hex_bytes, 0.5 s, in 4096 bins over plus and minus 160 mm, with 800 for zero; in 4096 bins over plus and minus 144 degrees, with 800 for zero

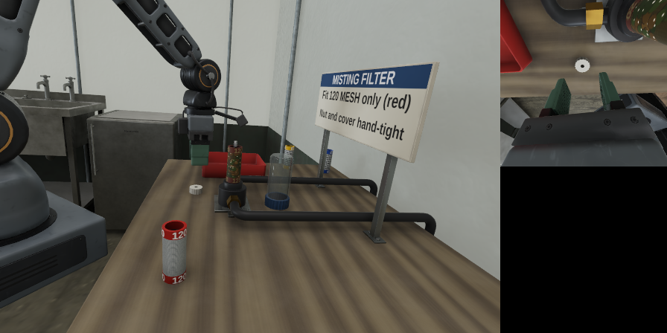R -112 171 646, 0 100 0, 26 0 -96, 49. Base. Camera 264, 2 28 96, 100 -8 0

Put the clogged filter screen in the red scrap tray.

AA1AEE3F78007FD79B7A5800800800
